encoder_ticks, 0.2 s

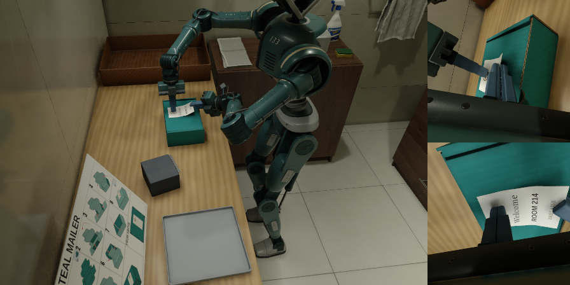R joints 87 20 -102 79 -82 67 -36, 509 -28 91, -1 21 -98, -100 -6 0, 0. L joints 67 28 -113 122 -19 -66 23, 420 -32 100, 78 -51 -36, -43 -2 -90, 0. Torso joints 486. Base. Camera 505 1235 986, -10 -75 -66, -99 13 1
3043,2270,884,2948,1110,2805,1642,0,2815,2366,766,3435,1832,1298,2305,0,486,0,0,2048

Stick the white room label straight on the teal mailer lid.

3037,2268,882,2942,1108,2802,1638,5,2816,2366,766,3436,1833,1299,2305,2,486,0,0,2048
